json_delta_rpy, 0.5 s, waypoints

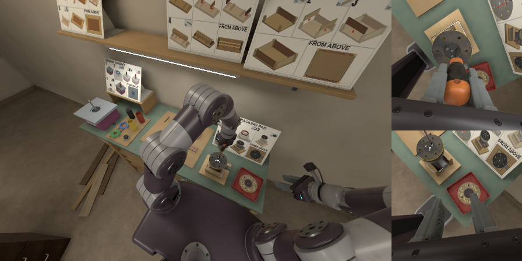R 324 -245 380, 33 47 -82, 82 -58 -1, 44. L 423 48 323, 1 0 -100, 73 -69 1, 33. Base. Camera 9 30 975, 55 25 -80, 42 -91 0

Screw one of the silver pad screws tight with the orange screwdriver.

{"right": {"position": {"x": 0.1, "y": -0.3, "z": -0.1}}, "left": {"position": {"x": 0.4, "y": 1.1, "z": 6.9}, "rotation": {"roll": -0.2, "pitch": 0.5, "yaw": 31.6}, "grip": 0.00}, "base": {"forward": 0.0, "left": -0.2, "turn_left": 0.0}}
